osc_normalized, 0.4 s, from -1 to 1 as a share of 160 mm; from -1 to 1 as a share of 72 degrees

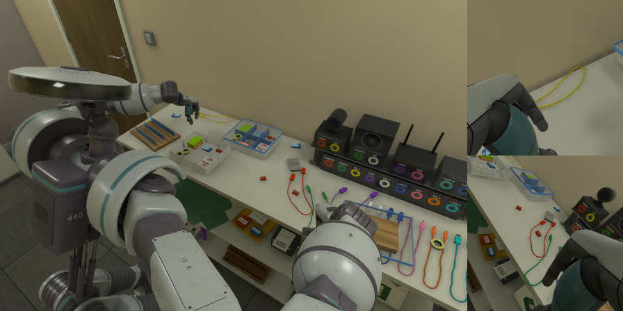R 392 -567 164, 1 -1 -100, 87 50 0, 19, tips 21 31 153, 23 86 155, 9 55 93. L 765 305 93, 3 -2 -100, -98 -20 -3, 18, tips 21 -31 153, 23 -85 155, 9 -55 93. Base. Camera -162 -666 943, 60 46 -65, 58 -82 -5

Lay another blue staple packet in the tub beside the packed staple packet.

[0.000, 0.000, 0.000, 0.000, 0.000, 0.000, 0.68, 0.000, 0.000, 0.000, 0.000, 0.000, 0.000, 0.000, 0.000, 0.000, 0.208, 0.473, -0.003, -0.012, 0.020, 0.478, 0.70, 0.000, 0.000, 0.000, 0.000, 0.000, 0.000, 0.000, 0.000, 0.000, 0.000, 0.000, 0.000]
